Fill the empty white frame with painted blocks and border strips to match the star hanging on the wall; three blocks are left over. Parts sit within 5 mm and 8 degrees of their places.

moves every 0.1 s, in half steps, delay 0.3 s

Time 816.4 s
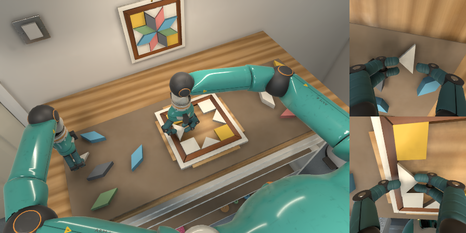C555 R493689364491599496591510540025t500478629i512520631m488520631e572641376 L404688340500600500450500587031t500525629i512476630m488476631e425623269

R497506499 L502508499
R498504501500500500500
hold
L498500501
Rt500506498i500494497m500494497 Lt500496500i500504500m500505500
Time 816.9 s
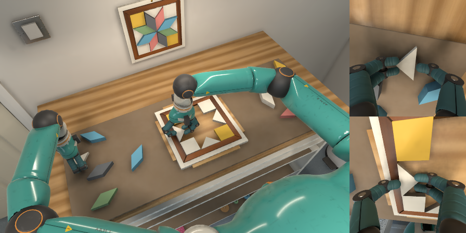C555 R492691363489599495591513540025t500478629i512520631m488520631e572642376 L404693340500600500450500587031t500525629i512476630m488476631e425624269

Rt500502499i500498499m500498499 Lt500495500i500505500
Rt500499500i500501500m500501500 Lm500505500
Rt500498500i500502500m500502500 Lt500502500i500505500m500501500
Rt500497500i500503500m500503500 Lt500499498i500502499m500503498
Rt500498500i500502500m500502500 Lt500495497i500505498m500506497
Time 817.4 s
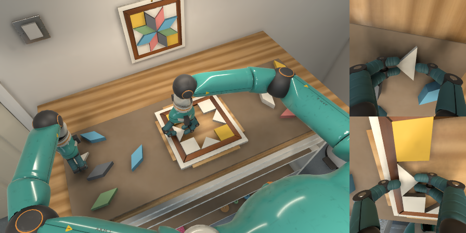C555 R492691363489599495591512540025t500478629i512520631m488520631e572642376 L404693340500600500450500587026t500522630i512479631m488479631e425624269

R500498500m500502500 L500498500i500503498
R500492500 L500488500m500505498
R503482501t500497501i500503500m500504500 L503476501t500493498i500505498m500506498
R507474506500498500500t500495501i500505500m500505500 L511464506
R514470514501492497500t500496500 L524458512t500493497
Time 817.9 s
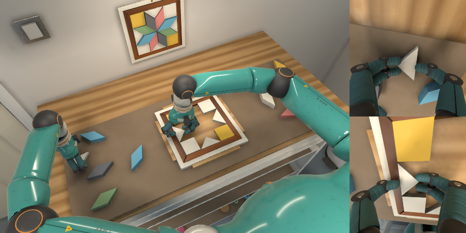C555 R492691363489599495591512540030t500476629i512523631m488523631e572642376 L404692340500600500450500587025t500522629i512480631m488480631e425623269

R528474527501486497500 L546462522e506482510
R539482538501482497500 L563472533500502500500e508480520
R549492547501478497500 L577484540i500506497
R551494551501474497500 L585492545500504500500
R553498552501474497500 L590496546t500493496m500507497
